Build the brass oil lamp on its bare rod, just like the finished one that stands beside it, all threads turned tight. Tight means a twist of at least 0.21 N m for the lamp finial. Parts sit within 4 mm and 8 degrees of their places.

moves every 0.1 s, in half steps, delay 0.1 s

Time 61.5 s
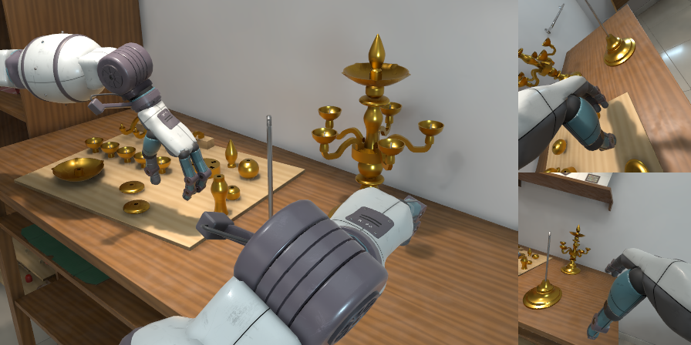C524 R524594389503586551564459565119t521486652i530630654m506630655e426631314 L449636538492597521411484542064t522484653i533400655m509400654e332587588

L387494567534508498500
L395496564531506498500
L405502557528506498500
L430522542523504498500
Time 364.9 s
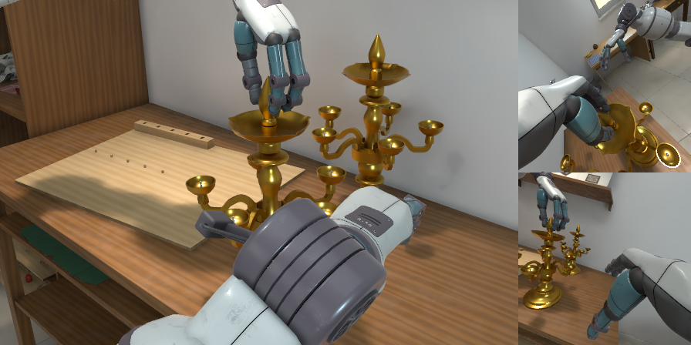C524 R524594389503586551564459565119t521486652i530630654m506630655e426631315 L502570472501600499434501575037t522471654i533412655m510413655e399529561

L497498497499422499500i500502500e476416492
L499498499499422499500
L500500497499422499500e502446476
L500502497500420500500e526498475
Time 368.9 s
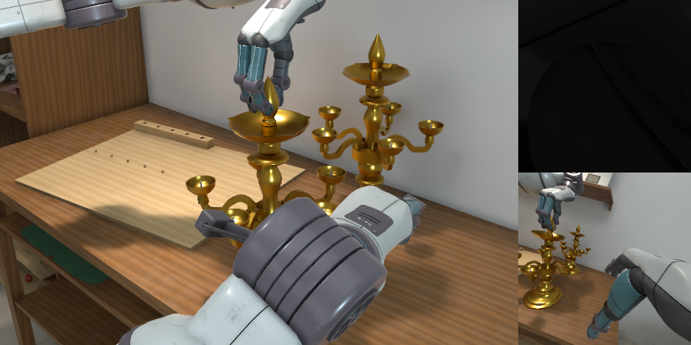C524 R524594389503586551564459565119t521486652i530630654m506630655e427631314 L502570471498600498558503582022t523464653i534422654m509420655e423540532

L501498499500480500500t498494499i499503499m500504498e490494521
L501498499500456500500t500499500i500501500m500501500
L501498501500428500500t500501500i500499500m500499500
L501498501500408500500e433498595
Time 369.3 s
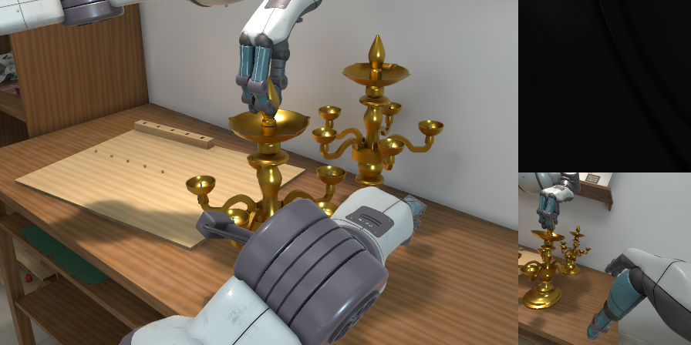C524 R524594389503586551564459565119t521486652i530630654m506630655e427631314 L502570471499600498542502591024t523465653i534421655m509420655e421539536

L501498501499396499500i500499500m500499500
L497496500497394497500t500501500i500499500m500499500e417468596
L497498500496400498500t500504500i499497500m500496500
L496496498496408498500t500506500i499494500m500494500
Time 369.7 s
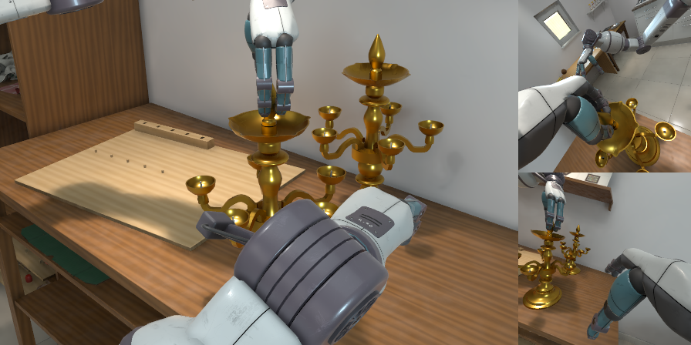C524 R524594389503586551564459565119t521486652i530630654m506630655e426631315 L502570471500600499473501596027t522466653i534419655m509419655e408536554

L499498499496414498500t499504500i499494499e444436540
L499500499497418497500t499501500i500497500
L499500499497422497500m500500499
L497500497499424499500i500501500e472414494
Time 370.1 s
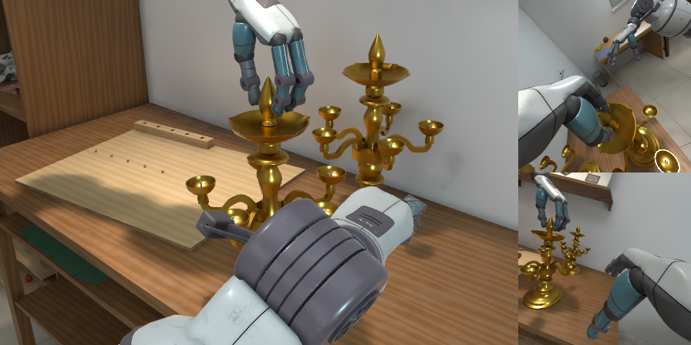C524 R524594389503586551564459565119t521486652i530630654m506630655e427631315 L502570471501600499424502566037t522471653i533413655m509413655e396524562

L499498499499424499500i500501500
L499498499501424499500e498442477
L500500497501422499500e519490479
L500502497500412500500e546534473
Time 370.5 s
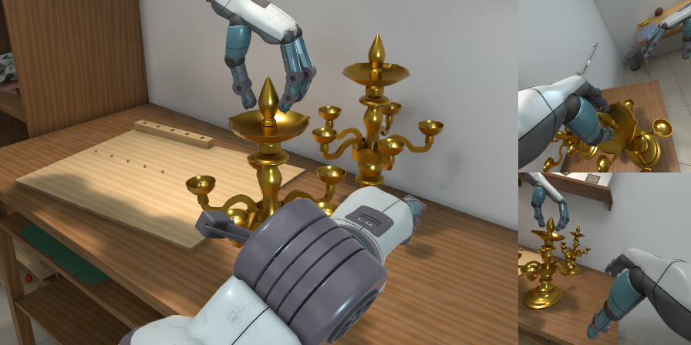C524 R524594389503586551564459565119t521486652i530630654m506630655e427631314 L502570471502600500402502519036t522470653i533414655m509414654e393509560

L501506499500400500500t500499500i500501500m500501500
L503500497501390499500t500496500i500505500m500504500
L504494496504386499500t500495500i500505500m500505500
L502498493503388500500i500505500m500505500
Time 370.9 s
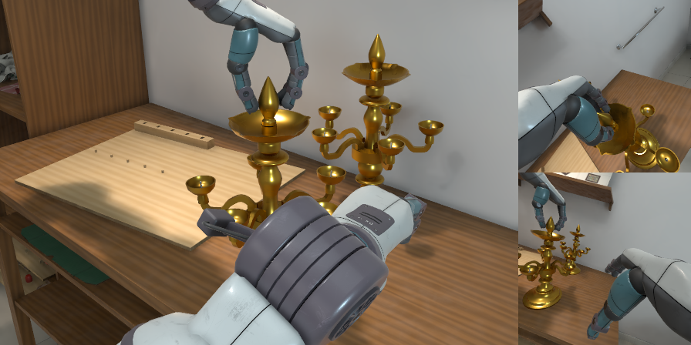C524 R524594390503586551564460565119t521486652i530630654m506630655e427631315 L502570472502600500412502452031t522468653i533416655m509416654e403511551

L502500496503392500500t500501500i500506500m500505500e565478394
L503502500504410502500m500501500e546466403
L501500501504432502500t500499500i500501500e529450412
L499498499504476502500t500493499i500501499m499502499e504456455
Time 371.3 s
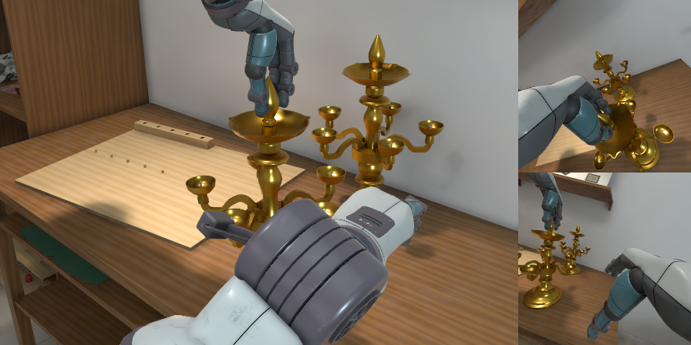C524 R524594389503586551564460565119t521486652i530630654m506630655e427631314 L502570471501600502461502408027t521468653i534422655m509420655e414506532

L497496497503518500500t501488497i499503498m499504498
L496500501500560500500e466492552
L497498506499586501500t500494499
L497498506499604501500t499494499m500505498e438512601
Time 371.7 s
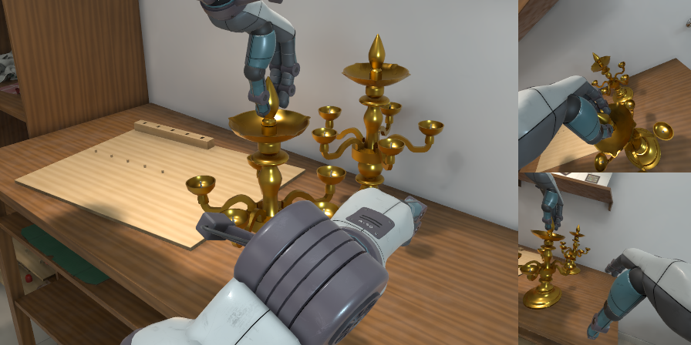C524 R524594389503586551564459565119t521486652i530630654m506630655e427631314 L502570470501600503445503416023t523464653i533422654m508420654e413500530

L497498503499612499500t498492498i500504499
L497498503499614499500t498491498e434544608
L497498506497610500500t498490498i500505499m500505499e439538589
L500498506497600500500i499505499e445510561
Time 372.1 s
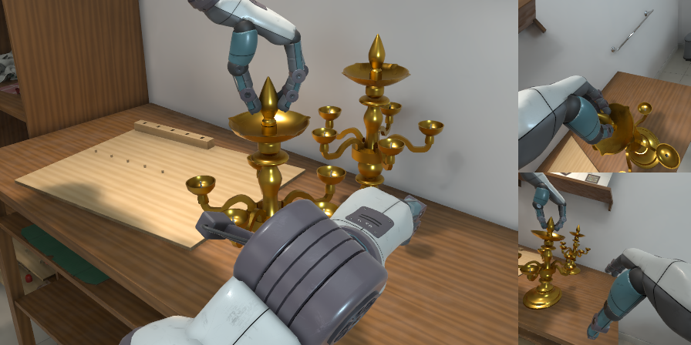C524 R524594389503586551564459565119t521486652i530630654m506630655e427631315 L502571471502600502403502477023t523464653i534422654m509420654e401505550

L501498504496588498500e458516549
L501496504496580498500
L503498506497578500500
L503500506497576500500
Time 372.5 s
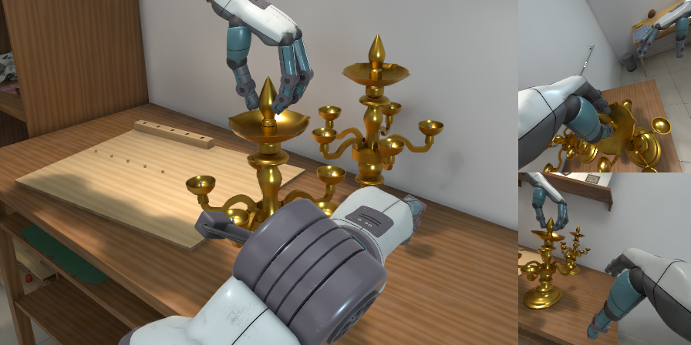C524 R524594389503586551564459565119t521486652i530630654m506630655e427631314 L502570471502600500407502537022t522464653i534422654m509420655e393510559

L504498504497574500500
L504498504497576500500e531582498
L504498504499582501500
L504498504499586501500t497491497e549564467
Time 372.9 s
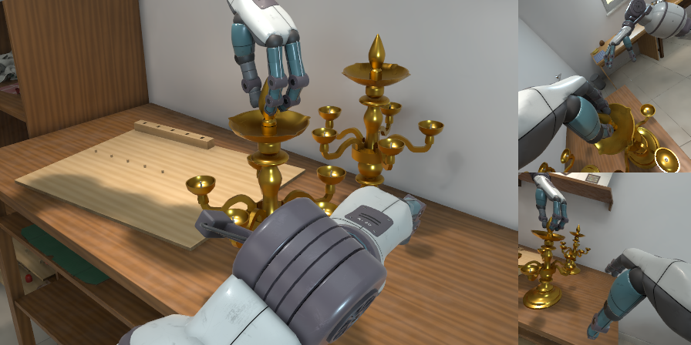C524 R524594389503586551564459565119t521486652i530630654m506630655e427631314 L501570471502600498438502579022t523464653i534422654m509420655e397526562

L506500503499592501500
L507498502500598500500
L506500500501604501500e581530408
L506500500501606501500
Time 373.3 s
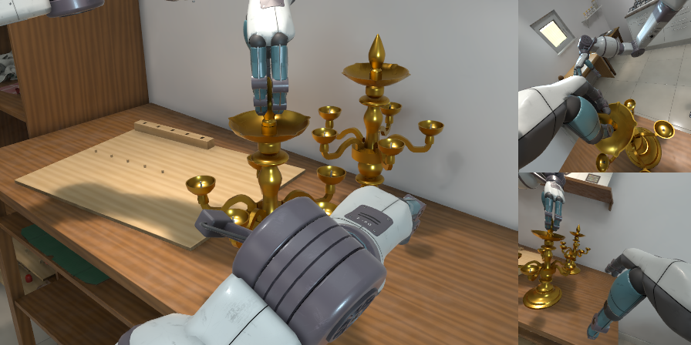C524 R524594389503586551564459565119t521486652i530630654m506630655e427631315 L502570471501600497498503600022t523464653i534422654m509420655e408538554

L506498500501594501500e573496397
L504498499503572503500t496491498
L504498499503546503500
hold
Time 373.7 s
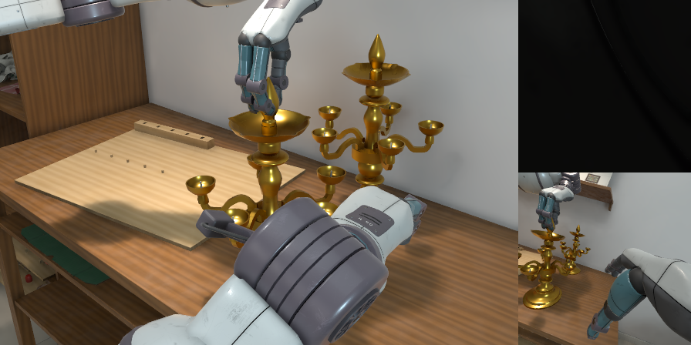C524 R524594389503586551564459565119t521486652i530630654m506630655e427631314 L502570472499600497554503584022t522464653i534422654m509420655e421539536

hold
hold
hold
L503498497500480500500t497494498i499504499m500504498
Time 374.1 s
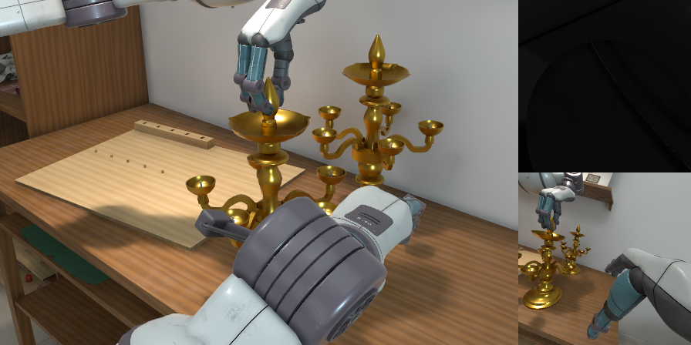C524 R524594389503586551564459565119t521486652i530630654m506630655e427631314 L502570472498600498558503581022t522464653i534422654m509420655e423539532

L501498499500456500500t499498500i500501500m500501500e474500548
L503498500499428499500t500500499i500499500m500499500
L503498500499408499500t500501500e436494595
L500500500499396499500i500499500m500499500
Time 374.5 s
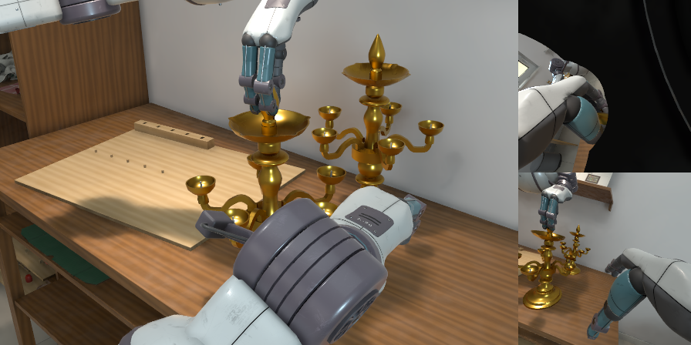C524 R524594389503586551564459565119t521486652i530630654m506630655e427631315 L502570471499600498527502596025t522465653i534420655m509419655e419539540

L497498500499394499500t500501500i500499500m500498500e420472593
L497498500497400497500t501503500i499497500m500496500e421458579
L497498500496408496500t501505500i499494500m500495500
L497498500497414497500t500504500e438430543
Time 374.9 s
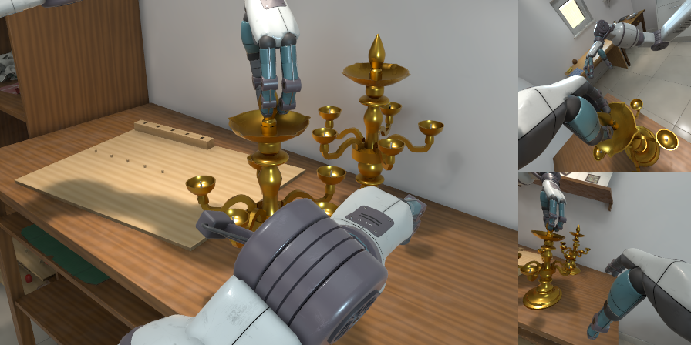C524 R524594389503586551564459565119t521486652i530630654m506630655e427631315 L502570471500600499458501591030t522468653i534418655m509416655e404533557

L499502499496418498500t500502500i500497500
L500498497497422497500
L499498496499426499500e472416494
L499498499499426499500
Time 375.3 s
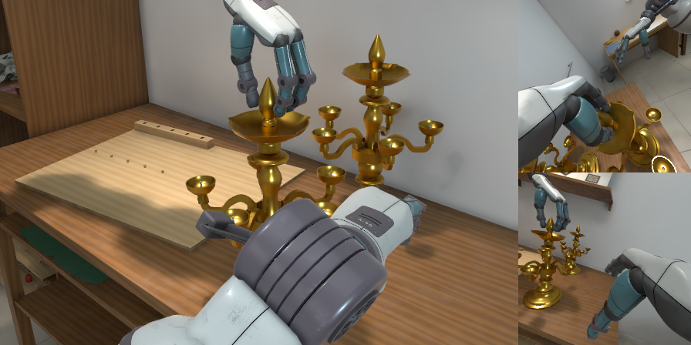C524 R524594389503586551564459565119t521486652i530630654m506630655e427631315 L502571471501600499417502555036t522470653i533414655m509414655e395519562

L499500499500426497500e495434474
L499500499501424499500e517486478
L500500497501414499500e543528473
L503502500500402500500t500499500i500501500m500501500e556526457
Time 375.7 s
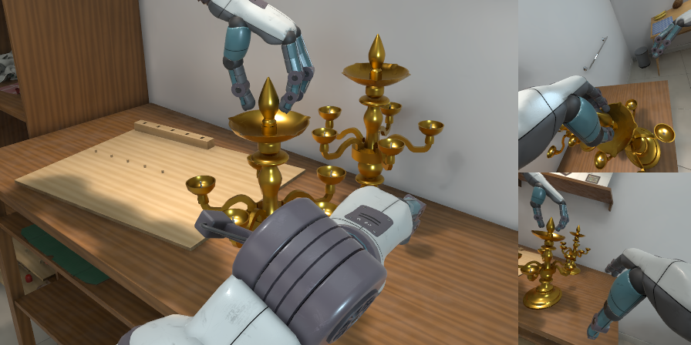C524 R524594389503586551564459565119t521486652i530630654m506630655e427631315 L501570471502600500400502506036t522471653i533414655m509414655e394507558

L503502497500392500500t500496500i500505500m500505500
L504496496503388500500t500495500i500506500e564458402
L502498493504388499500i500506500m500505500
L502498496506392500500t499496500i500506500m500506500e566478393
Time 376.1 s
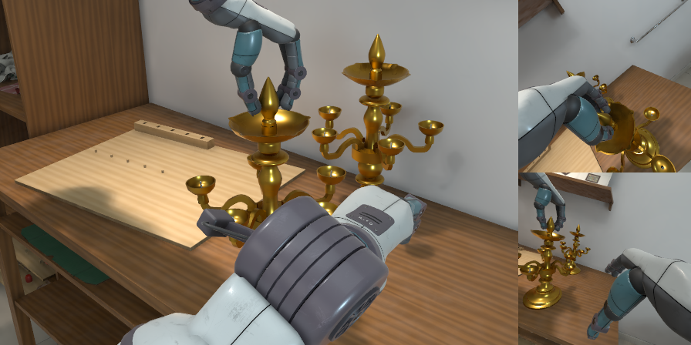C524 R524594389503586551564460565119t521486652i530630654m506630655e427631314 L502571471502600500422501438029t522467653i533418655m509418655e405508546

L503500500504408502500t500502500i500506500e553486408
L501500501503430503500t500499500i500502499m500502499e531468420
L499500501501470501500t501494499i500502499m500503498e508466456
L496498498503514500500t501489497i499503498m500504497
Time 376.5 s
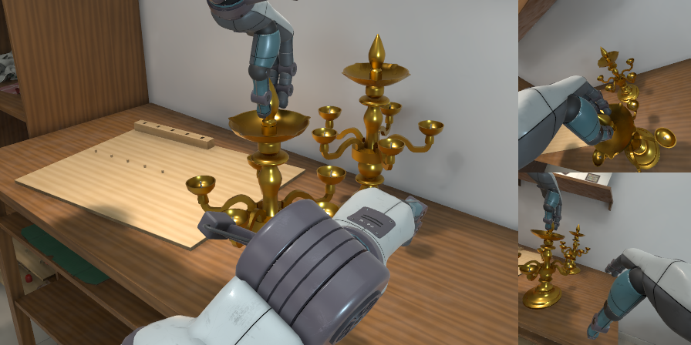C524 R524595389503586551565460565119t521486652i530630654m506630655e427631314 L502571471501600502468502405025t521467653i534423655m509421655e415504529

L497498500501556499500i499504499m500505498
L497498503500584500500t500490498i499507499m500507498
L497496503500604500500i499507498
L497498503500612500500
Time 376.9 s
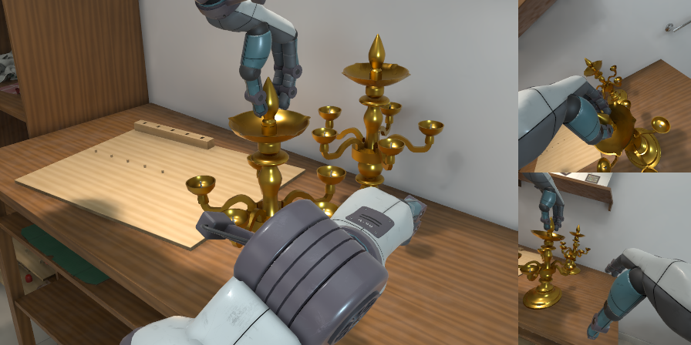C524 R524594389503586551564459565119t521486652i530630654m506630655e427631315 L502571471501600503433503426022t522465653i534423655m509421654e411502535

L497498503497610500500e437552608
L497498503497604500500
L498498504497596500500e456558573
L498496504497588500500
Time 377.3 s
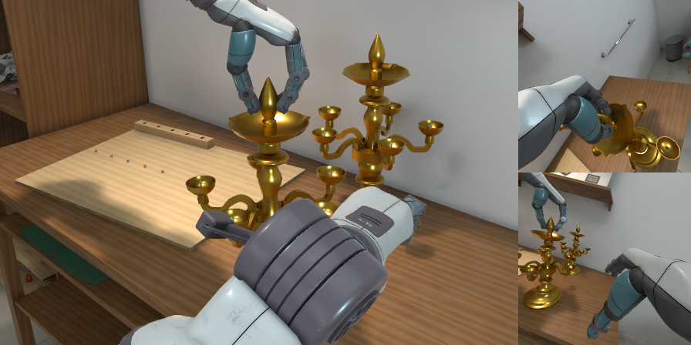C524 R524594389503586551564459565119t521486652i530630654m506630655e427631315 L502571471502600502400502491022t522465653i534423654m509421655e400511554

L500496503496582498500e478558543
L501498504496580498500
L501498504497580500500
L501496504499578501500t498490497e515568505
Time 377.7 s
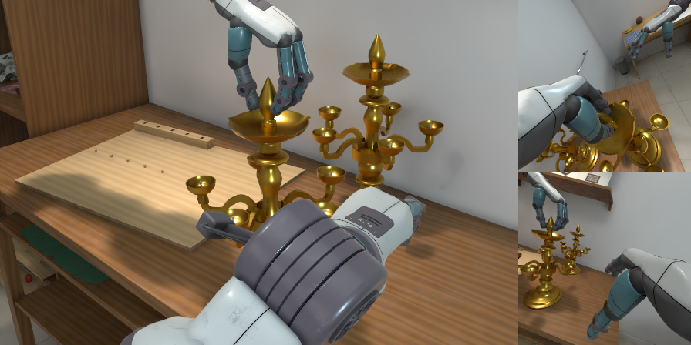C524 R524594389503586551564459565119t521486652i530630654m506630655e427632314 L502571471502600500412502547022t523465653i534423654m509421655e395522563

L503498503499578501500
L503498503497582500500e533560479
L503498503499586501500e542546466
L504496504499592501500
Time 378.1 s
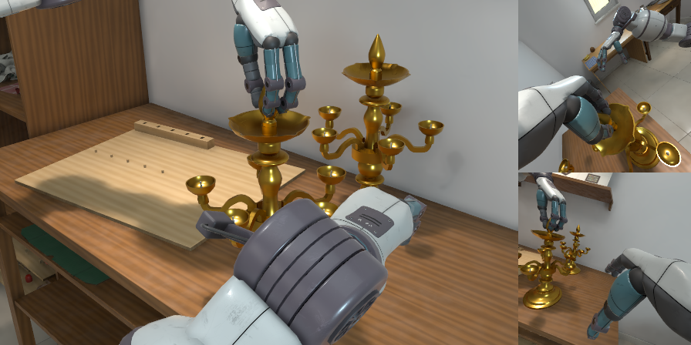C524 R524594389503586551564459565119t521486652i530630654m506630655e427631314 L502571471502600498450502586022t522465653i534423654m509421655e400535562

L506498503500598503500e571532427
L506498503500602503500
L506498500501604501500e580502396
L506498500501594501500t499495499i500503499m500503499
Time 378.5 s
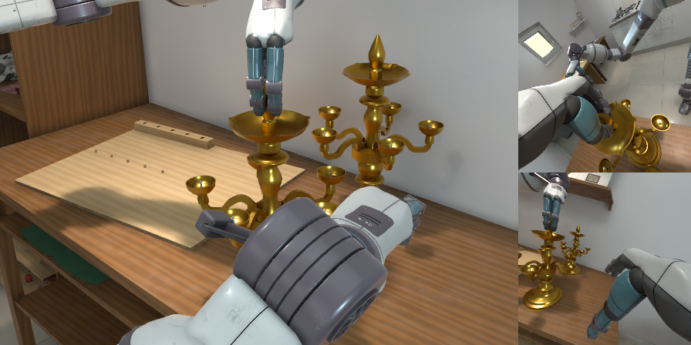C524 R524594389503586551564459565119t521486652i530630654m506630655e427631314 L502571471500600497515503599022t522464653i534423654m509421655e412542549

L504496499501576501500t500501500i500501500m500501500
Li500499500m500499500
L503498500501494501500t499501500e501492499
L500498503501452501500t499500500i499499500m500498500e471496547
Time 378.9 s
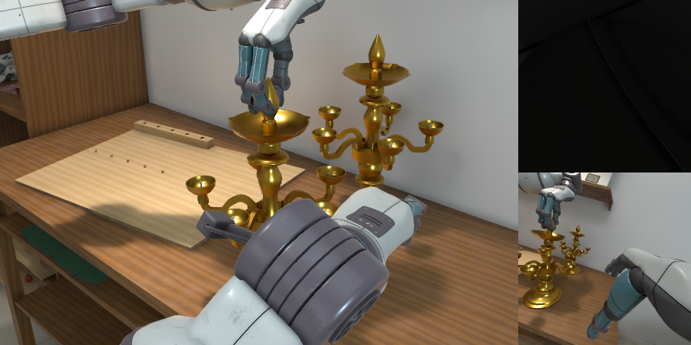C524 R524594389503586551564459565119t521486652i530630654m506630655e427631314 L502571471499600497554503584025t523466653i534420655m509420655e423542534

L498498504501422501500t499501500
L497500503500406500500t499500500m500505500e430500597
L499500501499400499500m500506499
L499498501497410497500m500507499e427476583
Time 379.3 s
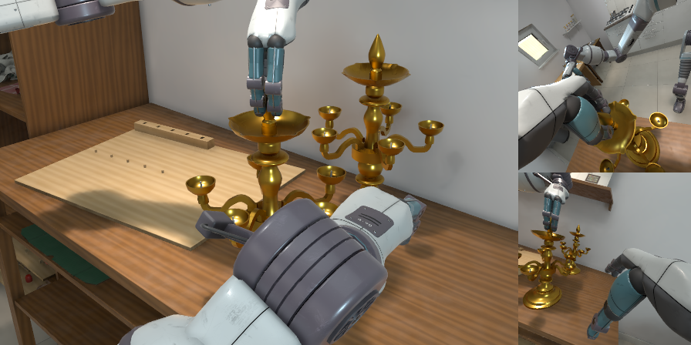C524 R524594389503586551564459565119t521486652i530630654m506630655e426631315 L502571471499600499503501600026t522467653i534419655m509421655e414541546

L499498501496428498500t500496499i500503499m500503498
Lt500491499i500505499m500503498
L499502501497506500500t501487497i499506498m499505497
L500500500499548499500m499507497
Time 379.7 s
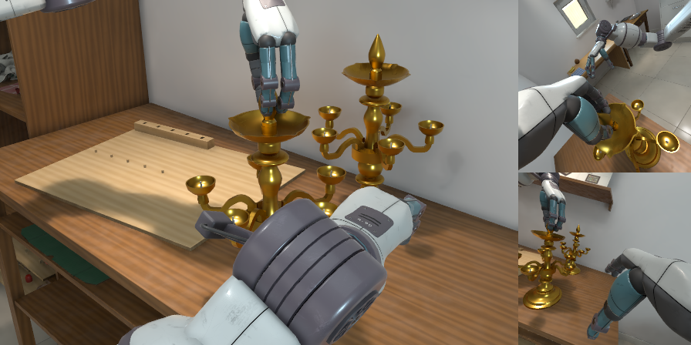C524 R524594389503586551564459565119t521486652i530630654m506630655e426631315 L502570471500600498464502593024t521465653i534420655m509421655e404536558

L501502499500578500500t501491498i499506499e555526442
L501500499500594500500t501493499m500506498
L501500499501600501500t501492499m500507498e574504401
L501500499501590501500t500490498i499507498
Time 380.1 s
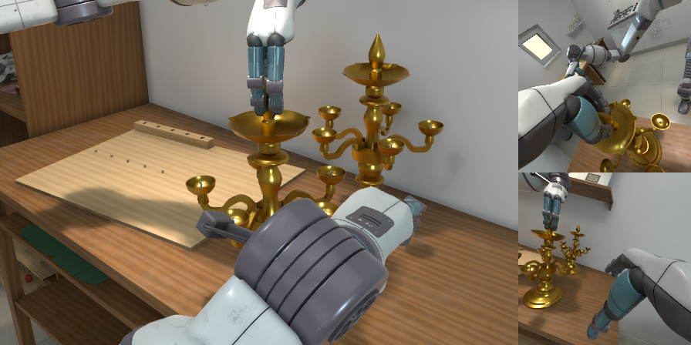C524 R524594389503586551564460565119t521486652i530630654m506630655e427631314 L502570471500600497517503599023t522465653i534421655m509422655e413541549

L501500499503572503500m500507497
L500502500503546503500m500506497
L500500500503522500500t500489497
hold
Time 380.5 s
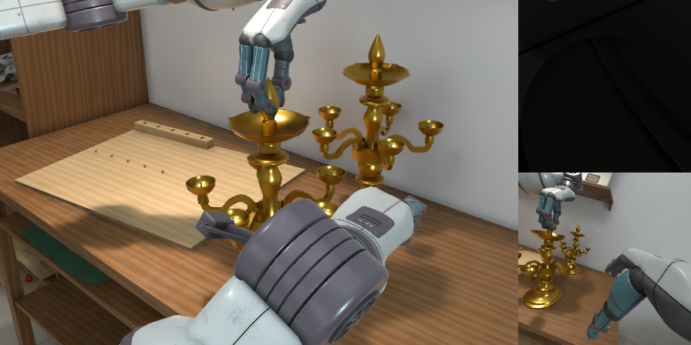C524 R524594389503586551564459565119t521486652i530630654m506630655e427631315 L502570471498600497557503582022t522465653i534421655m509423655e423541533

L500500503t499491498i499506499m500505498
L500500503501500501500t499493498i499505499m500504498
Lt499492498
Lt500491498i499506498m500506498
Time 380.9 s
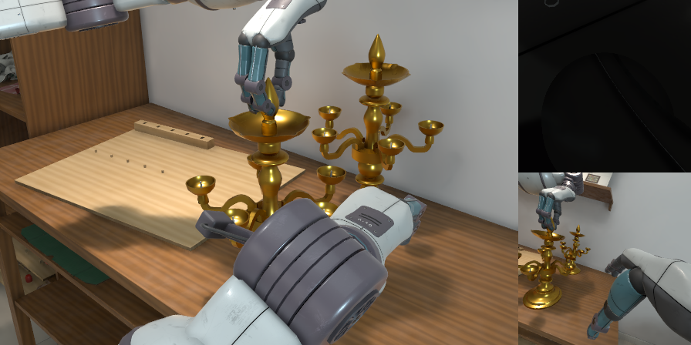C524 R524594389503586551564459565119t521486652i530630654m506630655e427631315 L502570471498600498558503581023t522465653i534421655m509422655e424541532

Lt500494499i500504499m500504499
Lt500498500i500501500m500501500
Lt500501500i500499500m500499500
hold
Lt500501500i500499500
Lt500501500i500499500m500499500
